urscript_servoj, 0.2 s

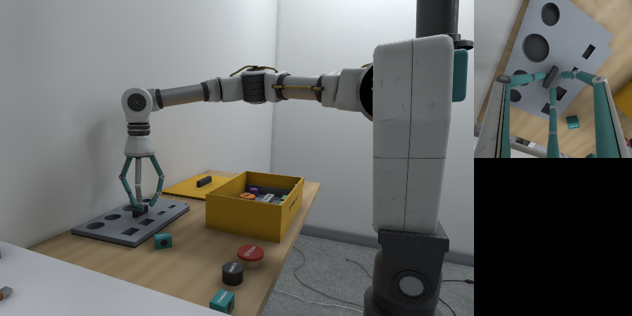R joints 101 22 -106 65 -80 80 35, 661 -62 47, 0 0 -100, -99 -11 0, 38, tips 0 -26 199, 22 13 199, -22 13 199. Torso joints 285. Base. Camera 79 539 343, 42 -89 -19, -90 -43 2
servoj([1.7577, 0.3789, -1.8492, 1.1260, -1.3913, 1.3938, 0.6128])
rq_move(199)
set_thumb([0.000, -0.026, 0.199])
set_index([0.022, 0.013, 0.199])
set_middle([-0.022, 0.013, 0.199])
set_torso([0.285])
set_base([0.000, 0.000, 0.0000])

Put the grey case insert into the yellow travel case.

servoj([1.7383, 0.3762, -1.8542, 1.1241, -1.4018, 1.3737, 0.6151])
rq_move(200)
set_thumb([0.000, -0.025, 0.199])
set_index([0.022, 0.012, 0.199])
set_middle([-0.022, 0.012, 0.199])
